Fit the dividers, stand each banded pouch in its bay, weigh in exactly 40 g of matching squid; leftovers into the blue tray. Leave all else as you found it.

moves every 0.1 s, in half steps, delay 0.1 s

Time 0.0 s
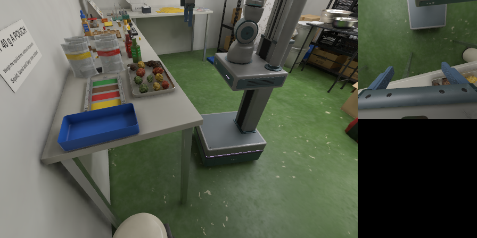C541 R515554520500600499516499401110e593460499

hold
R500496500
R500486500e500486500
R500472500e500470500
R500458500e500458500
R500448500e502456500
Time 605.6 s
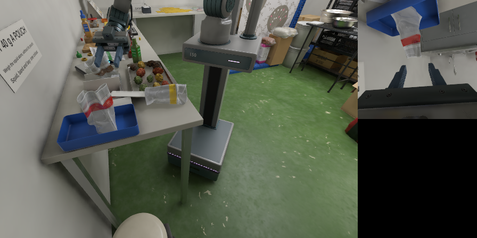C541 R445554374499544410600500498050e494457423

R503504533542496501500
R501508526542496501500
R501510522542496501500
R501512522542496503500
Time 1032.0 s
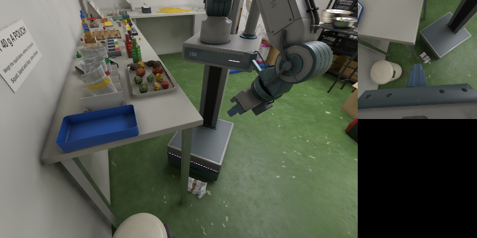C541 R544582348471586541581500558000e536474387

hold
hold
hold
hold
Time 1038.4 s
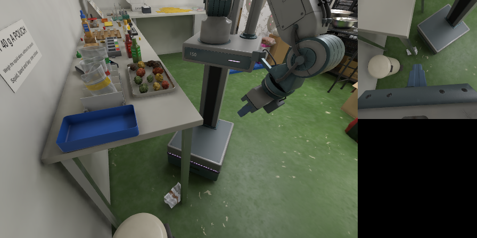C541 R552581347474590536582500558000e537473387

hold
hold
hold
hold
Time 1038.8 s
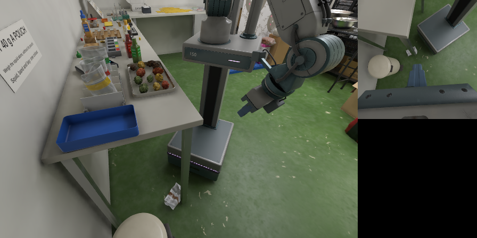C541 R552581347474590536582500558000e537473387

hold
hold
hold
hold
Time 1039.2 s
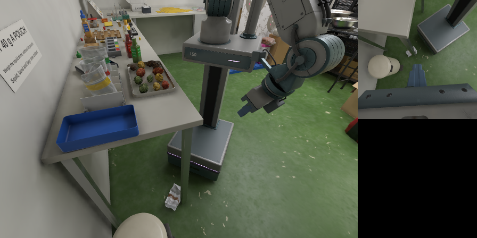C541 R552581347474590536582500558000e537473387

hold
hold
hold
hold
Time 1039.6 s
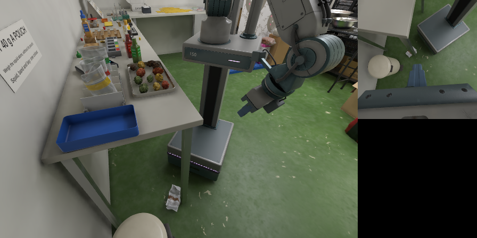C541 R552581347474590536582500558000e537473387

hold
hold
hold
hold
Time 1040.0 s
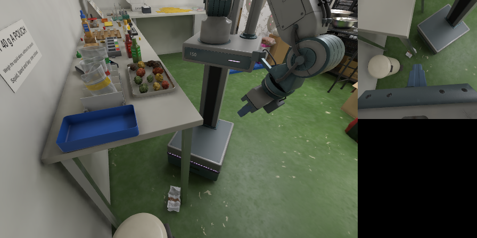C541 R552581347474590536582500558000e537473387

hold
hold
hold
hold
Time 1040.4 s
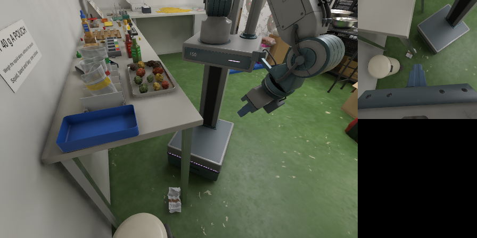C541 R552581347474590536582500558000e537473387

hold
hold
hold
hold
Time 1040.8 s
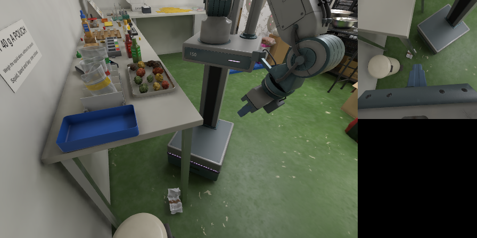C541 R552581347474590536582500558000e537473387

hold
hold
hold
hold
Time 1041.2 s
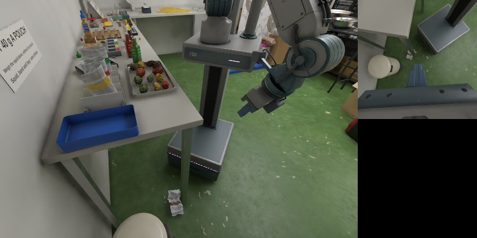C541 R552581347474590536582500558000e537473387

hold
hold
hold
hold
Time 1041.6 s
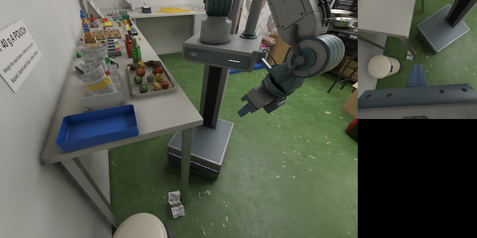C541 R552581347474590536582500558000e537473387

hold
hold
hold
hold
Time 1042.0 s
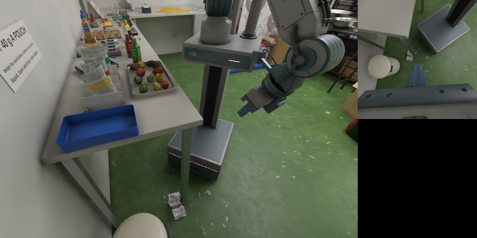C541 R552581347474590536582500558000e537473387

hold
hold
hold
hold
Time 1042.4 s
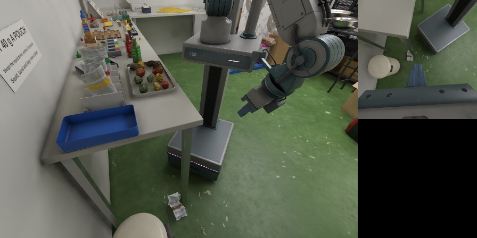C541 R552581347474590536582500558000e537473387

hold
hold
hold
hold
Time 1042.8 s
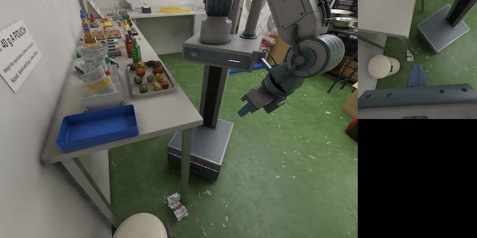C541 R552581347474590536582500558000e537473387

hold
hold
hold
hold
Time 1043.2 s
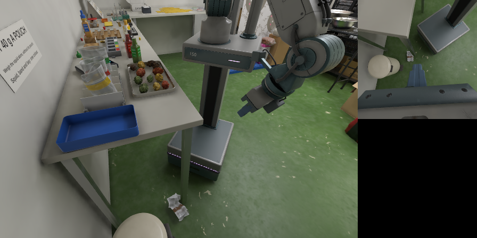C541 R552581347474590536582500558000e537473387

hold
hold
hold
hold
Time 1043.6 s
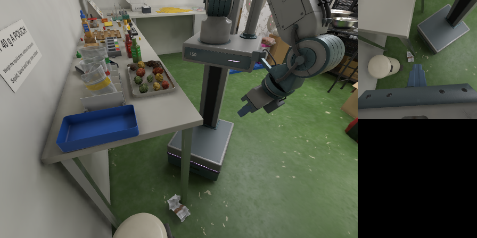C541 R552581347474590536582500558000e537473387

hold
hold
hold
hold
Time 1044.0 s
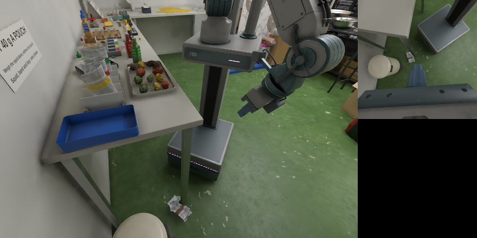C541 R552581347474590536582500558000e537473387

hold
hold
hold
hold
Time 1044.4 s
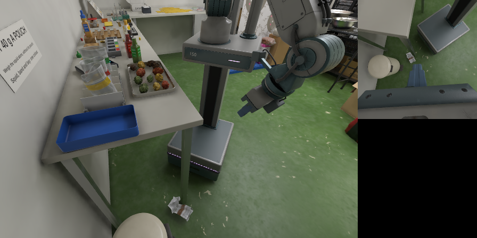C541 R552581347474590536582500558000e537473387

hold
hold
hold
hold
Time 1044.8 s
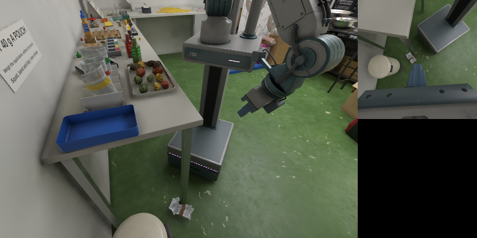C541 R552581347474590536582500558000e537473387

hold
hold
hold
hold
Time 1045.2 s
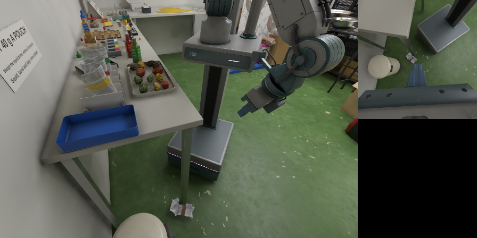C541 R552581347474590536582500558000e537473387

hold
hold
hold
hold
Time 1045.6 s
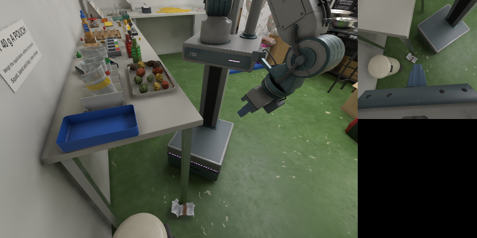C541 R552581347474590536582500558000e537473387

hold
hold
hold
hold
